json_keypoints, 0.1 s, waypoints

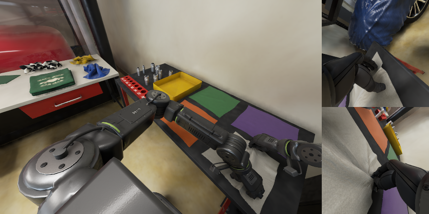R 572 -173 15, 25 -7 -97, 34 94 2, 0, tips 12 49 98, 19 50 107, 3 43 104, -10 39 102, -24 41 92. L 372 -144 13, 24 -10 -97, 31 95 -2, 47, tips 13 -9 105, 17 -69 105, 3 -70 105, -11 -71 102, -23 -72 92. Base. Head 36 44. Camera 119 48 510, 58 43 -69, 59 -81 0
{"right": {"points": [541.7, -164.5, 130.8, 568.7, -181.9, 14.7, 575.5, -163.2, 15.2], "thumb": [11.9, 48.9, 98.0], "index": [18.6, 50.1, 106.6], "middle": [3.5, 42.5, 104.2], "ring": [-10.3, 39.3, 102.4], "little": [-23.7, 41.0, 92.2]}, "left": {"points": [343.6, -131.8, 129.4, 382.8, -111.6, 12.8, 361.6, -175.6, 14.1], "thumb": [12.8, -9.3, 104.8], "index": [17.5, -68.6, 105.4], "middle": [3.1, -70.2, 105.4], "ring": [-10.7, -71.0, 102.0], "little": [-23.3, -72.5, 91.8]}, "base": [0.0, 0.0, 0.000], "head": [0.631, 0.762]}

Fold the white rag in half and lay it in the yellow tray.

{"right": {"points": [541.1, -165.7, 126.6, 567.9, -182.2, 10.4, 574.6, -163.3, 11.0], "thumb": [17.2, 65.7, 85.6], "index": [16.3, 26.1, 95.5], "middle": [3.6, 36.1, 100.0], "ring": [-10.3, 40.2, 102.4], "little": [-23.5, 41.9, 92.2]}, "left": {"points": [343.4, -132.8, 134.9, 383.0, -111.7, 18.7, 361.9, -174.9, 19.1], "thumb": [12.9, -9.1, 104.9], "index": [17.6, -66.0, 105.3], "middle": [3.1, -70.3, 105.5], "ring": [-10.6, -70.0, 102.7], "little": [-23.2, -72.7, 91.8]}, "base": [-0.1, 0.8, 0.001]}
